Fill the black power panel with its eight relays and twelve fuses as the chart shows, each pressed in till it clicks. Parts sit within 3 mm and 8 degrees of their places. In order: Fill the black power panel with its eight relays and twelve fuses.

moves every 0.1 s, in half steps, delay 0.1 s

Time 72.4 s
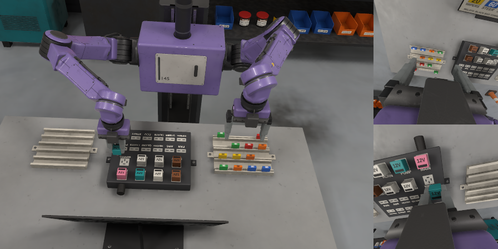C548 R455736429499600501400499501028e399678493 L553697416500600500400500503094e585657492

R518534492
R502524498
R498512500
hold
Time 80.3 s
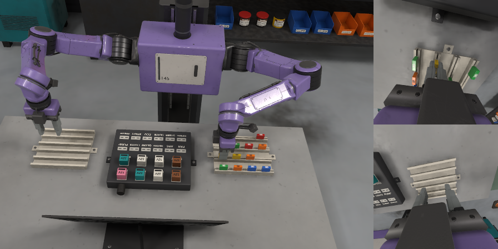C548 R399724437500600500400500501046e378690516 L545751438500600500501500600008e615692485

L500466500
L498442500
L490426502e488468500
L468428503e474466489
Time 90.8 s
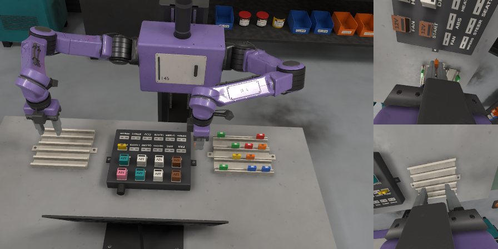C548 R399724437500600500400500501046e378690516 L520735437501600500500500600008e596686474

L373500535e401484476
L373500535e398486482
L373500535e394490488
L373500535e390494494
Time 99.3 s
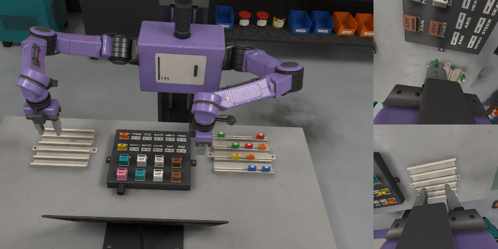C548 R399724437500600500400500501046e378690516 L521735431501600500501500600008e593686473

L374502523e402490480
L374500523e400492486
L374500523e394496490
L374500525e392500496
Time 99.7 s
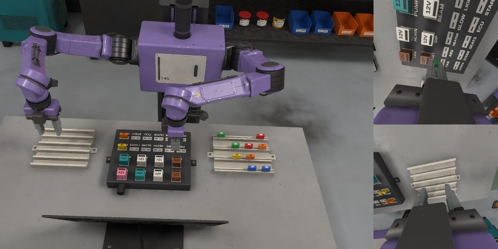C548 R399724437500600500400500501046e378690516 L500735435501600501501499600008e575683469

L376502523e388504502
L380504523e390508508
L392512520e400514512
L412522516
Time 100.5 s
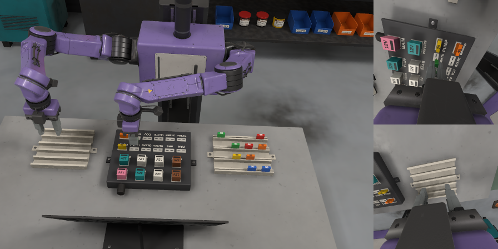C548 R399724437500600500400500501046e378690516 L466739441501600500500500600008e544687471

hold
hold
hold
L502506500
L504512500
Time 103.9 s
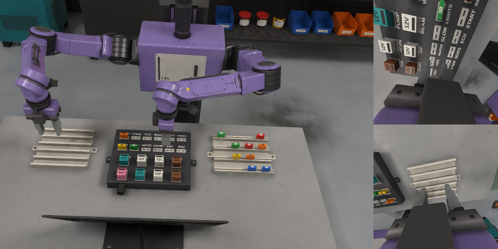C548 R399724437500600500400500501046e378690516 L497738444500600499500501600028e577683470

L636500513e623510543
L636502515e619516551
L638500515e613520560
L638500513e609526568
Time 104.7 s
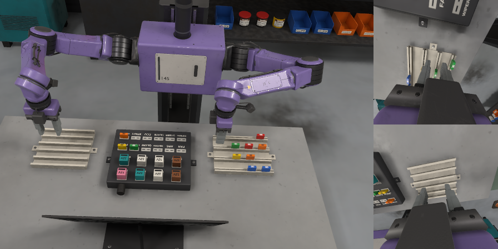C548 R399724437500600500400500501046e378690516 L544738449499600500500500600028e618690489

L620512513
L602524510
L574538506
L540554503
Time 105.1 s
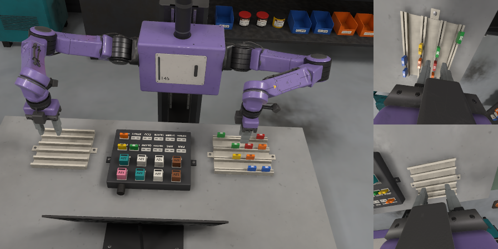C548 R399724437500600500400500501046e378690516 L565740451499600500501500600028e630697503

L516560502
L502554500
L500536500
L500518500
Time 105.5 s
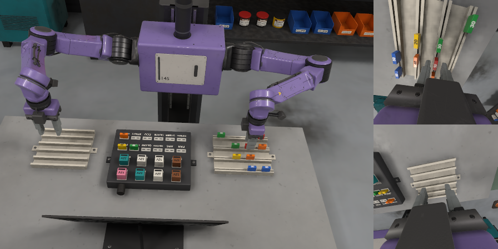C548 R399724437500600500400500501046e378690516 L570749451500600500501500600028e633702507

hold
hold
hold
L500500502500500500472
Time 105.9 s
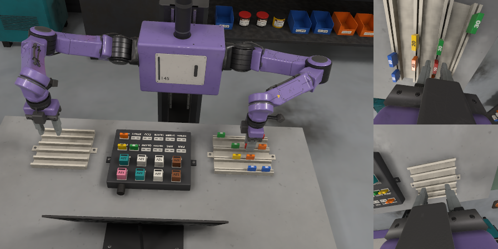C548 R399724437500600500400500501046e378690516 L570752451500600500501500600028e633702507

hold
hold
L500500500
L500488500
L500464500
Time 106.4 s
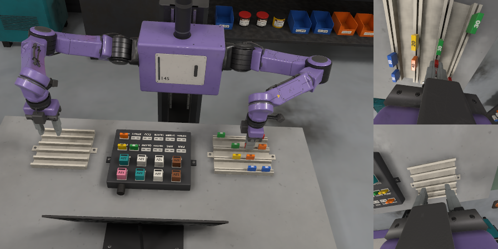C548 R399724437500600500400500501046e378690516 L570752451500600500501500600008e633702507

L498442500
L492426500
L470428501
L440438501e471462459
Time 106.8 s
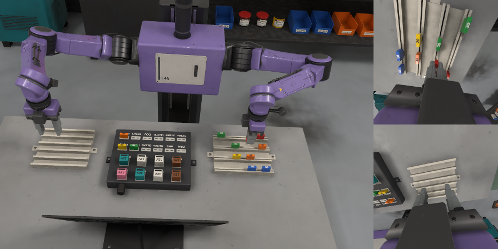C548 R399724437500600500400500501046e378690516 L570742451500600500501500600008e632699506

L408458502
L386478502
L374492503
L370498505e426462426
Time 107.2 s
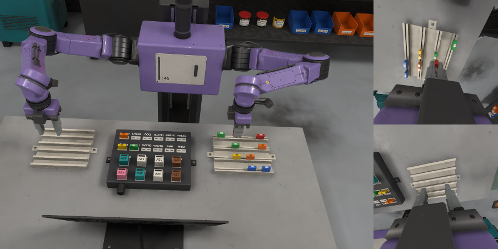C548 R399724437500600500400500501046e378690516 L554735451501600501501499600008e625692497

L370500505
L370502505
L370502503
L370502503e401476442
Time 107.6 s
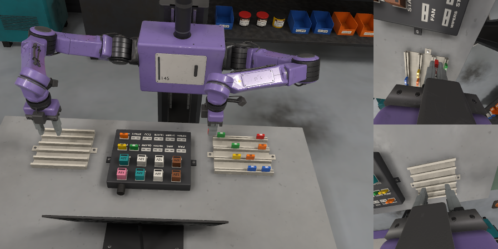C548 R399724437500600500400500501046e378690516 L532735452501600501500499600008e611685485

L370500503e395482448
L370500505e391488454
L370500503e387486462
L370500503e383490470
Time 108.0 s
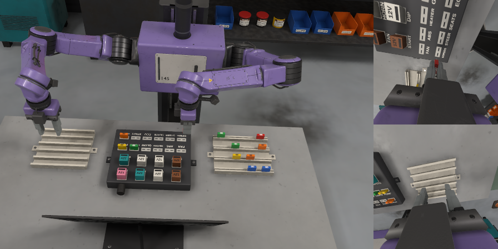C548 R399724437500600500400500501046e378690516 L509735453501600501501499600008e592680475

L370500503e382494479
L370502503e380500487
L372502503e380504493
L376504503e382510501
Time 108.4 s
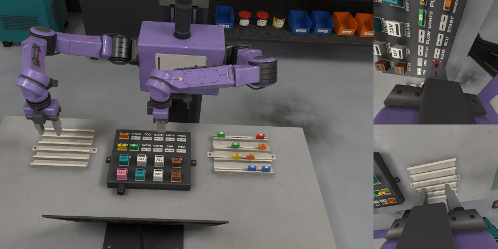C548 R399724437500600500400500501046e378690516 L487735454501600501501499600008e571679471

L390512502e394516504
L408522502e414520506
L438530499e442522501
L468536499
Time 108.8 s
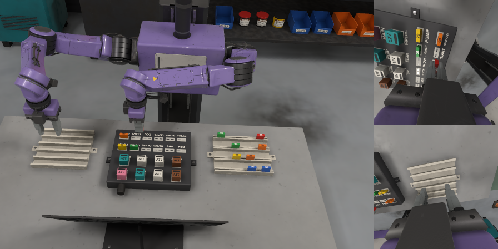C548 R399724437500600500400500501046e378690516 L468737454501600501501499600008e551681472

L490530498
L500518498
hold
hold
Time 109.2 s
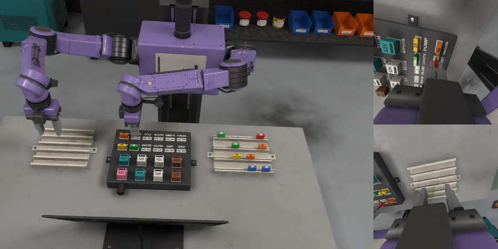C548 R399724437500600500400500501046e378690516 L466742454500600500501500600008e548683471

hold
L502506500
L502512500
L502522500
L500528500
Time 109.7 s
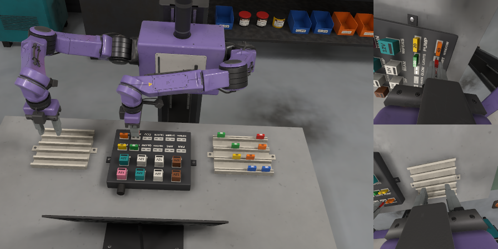C548 R399724437500600500400500501046e378690516 L466743454500600500501500600008e548684471

L500532500
L500534500
L500528500
L500522500
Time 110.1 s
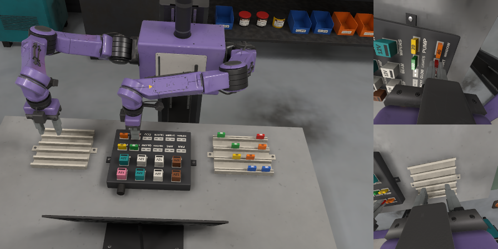C548 R399724437500600500400500501046e378690516 L466747454500600500500500600008e548685470

L500508500
L500500500
hold
L500498500
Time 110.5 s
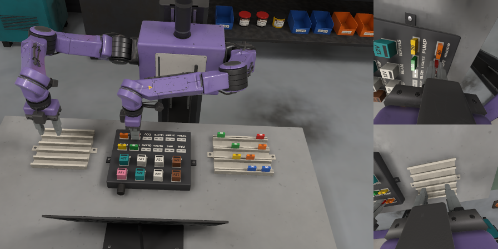C548 R399724437500600500400500501046e378690516 L466747454500600500500500600008e548685470

hold
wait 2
L500498500500500500520
hold
hold
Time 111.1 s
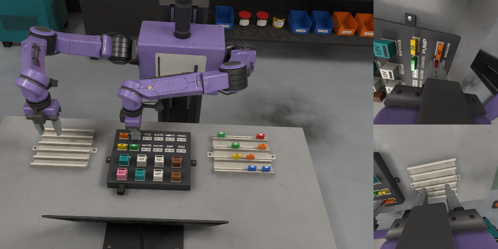C548 R399724437500600500400500501046e378690516 L466747454500600500501500600014e548685471

hold
L500488500e504502500
L500464500e502492504
L512452502
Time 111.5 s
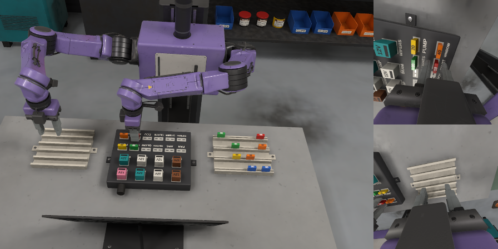C548 R399724437500600500400500501046e378690516 L466745454500600500501500600028e548685471

L532454503
L562472507
L594486508e596482494
L618496507500500500500e618488495
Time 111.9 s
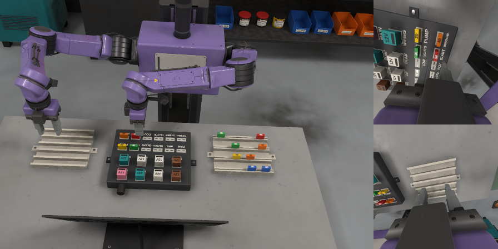C548 R399724437500600500400500501046e378690516 L472738455500600500500500600028e553681471

L632500509e632494501
L636500511e634496511
L638500513e634500521
L638500513e631504531
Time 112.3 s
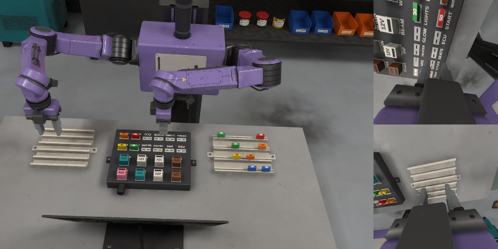C548 R399724437500600500400500501046e378690516 L494738456499600499500501600028e574680471

L640502513e629512539
L638502511e627518549
L638502511e623522559
L638500511e617530567
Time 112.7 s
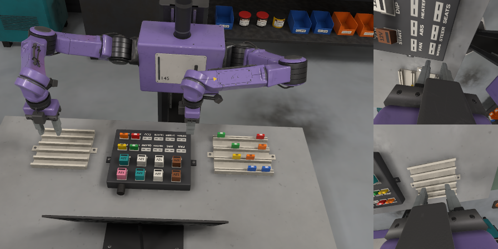C548 R399724437500600500400500501046e378690516 L518738458499600499500501600028e597681477

L638500513e614536578
L640500513e606542586
L640502513e596546592
L638500513e588550598
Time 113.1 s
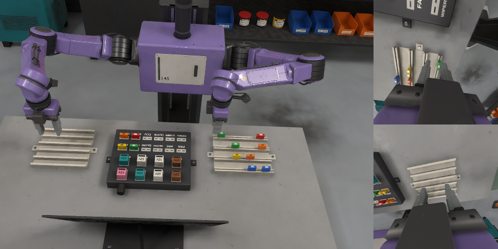C548 R399724437500600500400500501046e378690516 L542738460499600500500500600028e618687490

L638502511e576556600
L636502511e564560601
L634506511
L622512511
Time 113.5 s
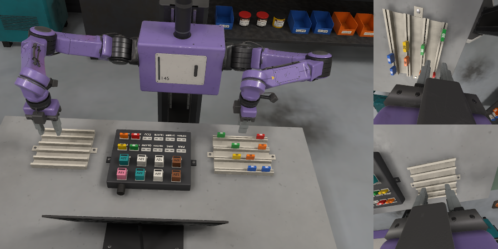C548 R399724437500600500400500501046e378690516 L566738462499600500500500600028e632697508

L602524510
L572538506
L540554503
L516560500
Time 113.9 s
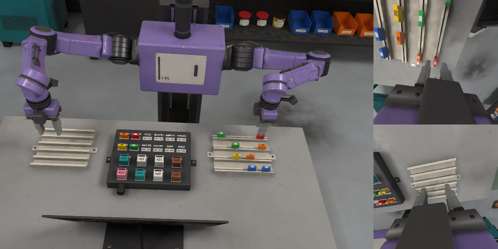C548 R399724437500600500400500501046e378690516 L582743463499600500500500600028e638707522

L504554500
L500536500
L500518502
hold
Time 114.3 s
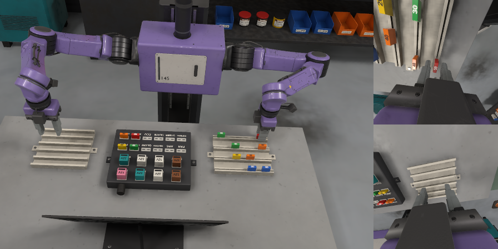C548 R399724437500600500400500501046e378690516 L583751463500600500501500600028e639710525

hold
hold
L500500498500500500472
hold
L500500500
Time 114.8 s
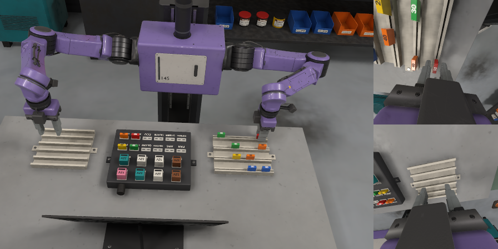C548 R399724437500600500400500501046e378690516 L583752463500600500501500600013e639710525

hold
L500488500
L500466500
L496442498
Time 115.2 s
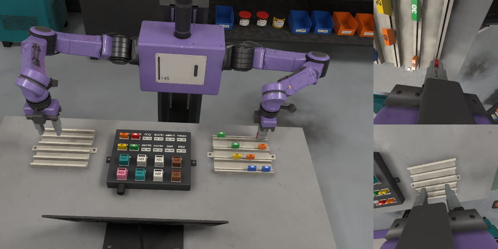C548 R399724437500600500400500501046e378690516 L583751463500600500501500600008e639710525

L492428498
L470428495
L440438487
L406458480
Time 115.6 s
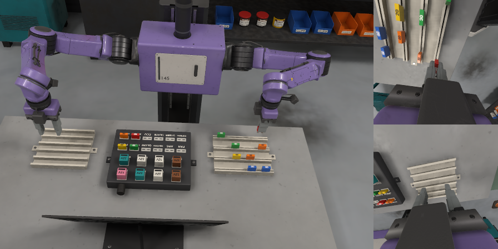C548 R399724437500600500400500501046e378690516 L580739463500600500501500600008e638706521

L383478474e456434405
L371492473e446442399
L367500473
L367500473
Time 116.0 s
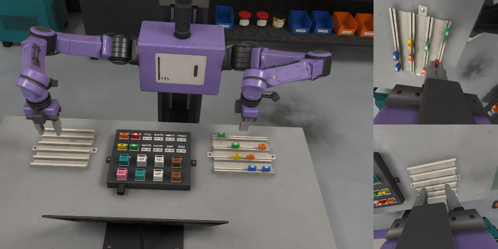C548 R399724437500600500400500501046e378690516 L561735459501600501500499600008e631695506

L367502473
L367500473e408462412
L365502473e400470416
L365502471e394476422
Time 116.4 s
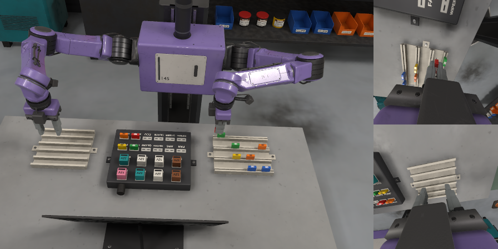C548 R399724437500600500400500501046e378690516 L538735454501600501501499600008e616686489

L367502471e389478432
L367500471e385484440
L367500473e379490449
L367500473e377492459
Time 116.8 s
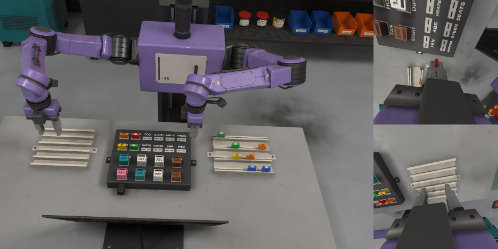C548 R399724437500600500400500501046e378690516 L515735449501600501500499600008e597681477

L367502473e375500467
L369502471e373504475
L373506473e376512483
L387512474e388518490
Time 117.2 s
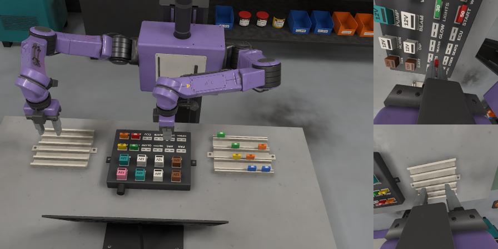C548 R399724437500600500400500501046e378690516 L492735445501600501501499600008e574681470

L408524480e408524494
L438532485
L468536491
L490530494
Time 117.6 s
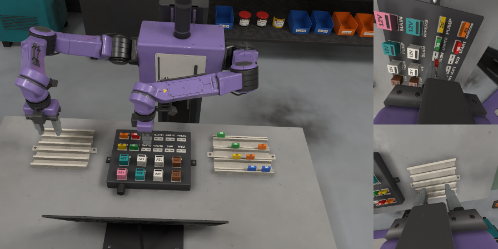C548 R399724437500600500400500501046e378690516 L477739442501600501501499600008e557684469

hold
hold
L500502500
hold
hold
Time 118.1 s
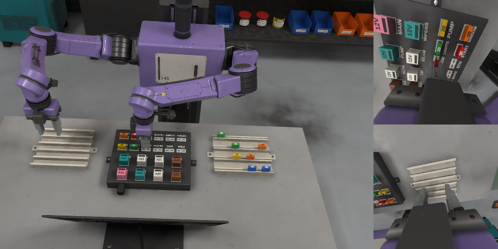C548 R399724437500600500400500501046e378690516 L476742441500600500501500600008e556686468

L502504500
L502510500
L502522500
L500530500
L500532500
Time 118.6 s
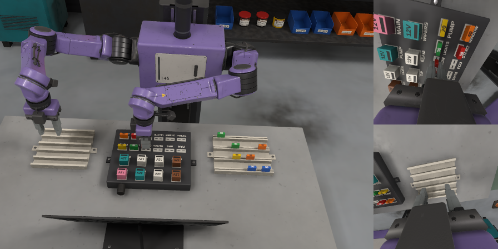C548 R399724437500600500400500501046e378690516 L476743441500600500501500600008e556686468

L500534500
L500528500
L500522500
L500510500e502512496
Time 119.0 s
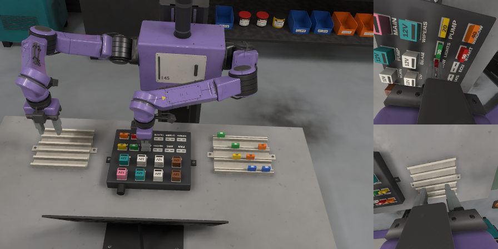C548 R399724437500600500400500501046e378690516 L477747441500600500500500600008e556687468

L500502500
L500500500
hold
hold
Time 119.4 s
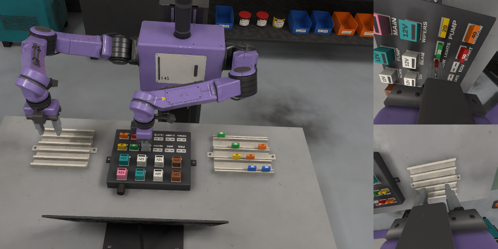C548 R399724437500600500400500501046e378690516 L477747441500600500501500600008e556688467

L500500500500500500520
hold
hold
hold
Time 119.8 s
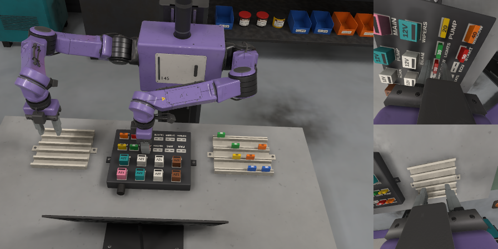C548 R399724437500600500400500501046e378690516 L476747441500600500500500600028e556688467

L500494500
L500474500
L504454502
L518450508
L538462513
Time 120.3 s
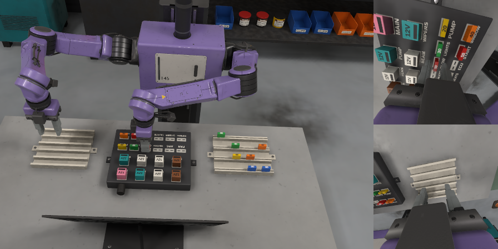C548 R399724437500600500400500501046e378690516 L476743441500600500501500600028e556686468

L566480521e572482502
L589492528e596488504
L607498534e612492508
L615500538e618492517
